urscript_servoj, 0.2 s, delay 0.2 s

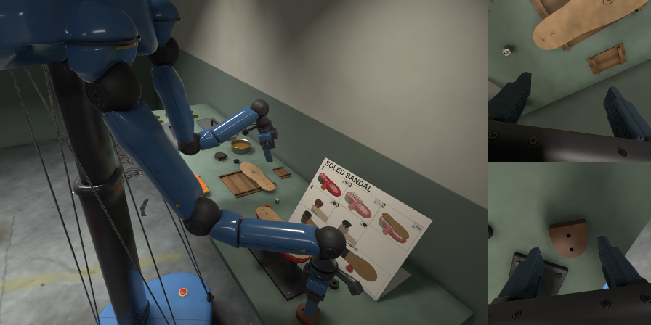R joints 12 25 70 0 -95 -163, 574 -324 905, 0 0 -100, -49 -87 0, 70. L joints 17 6 115 0 -103 -28, 492 343 1007, 28 9 -95, 17 97 14, 94. Torso joints 786. Base. Camera 356 -836 1641, 1 86 -51, 100 1 4
servoj([0.2151, 0.4352, 1.2261, -0.0004, -1.6628, -2.8503]) # right
rq_move(65) # right
servoj([0.2973, 0.0964, 2.0034, -0.0032, -1.7970, -0.4943]) # left
rq_move(0) # left
set_torso([0.786])
set_base([0.000, 0.000, 0.0000])

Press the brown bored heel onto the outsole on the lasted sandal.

servoj([0.2132, 0.4419, 1.1060, -0.0001, -1.5503, -2.8471]) # right
servoj([0.2964, 0.0970, 2.0022, -0.0037, -1.7970, -0.4937]) # left
set_base([0.000, 0.000, 0.0002])
